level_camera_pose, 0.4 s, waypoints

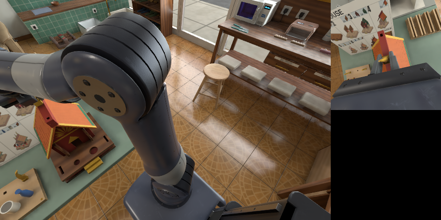R -444 368 330, -36 85 38, 72 0 69, 21. Base. Camera 684, 0 79 61, 100 0 0
R389592333464585538572500569021 B500500500

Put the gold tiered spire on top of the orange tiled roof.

R389594332463585538572500569000
